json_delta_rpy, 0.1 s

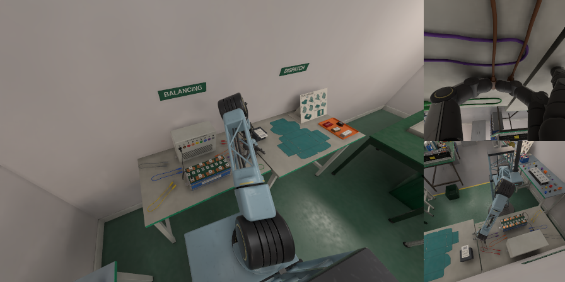R 618 -394 8, -38 -16 -91, 17 -98 11, 4, tips 0 -16 159, 30 113 166, 0 11 159, -30 106 171. Camera 16 177 954, 67 -23 -71, -33 -94 0

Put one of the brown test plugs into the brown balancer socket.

{"arm": {"position": {"x": -0.2, "y": 0.6, "z": 5.0}, "rotation": {"roll": 0.2, "pitch": -0.1, "yaw": 0.2}, "grip": 0.00}}
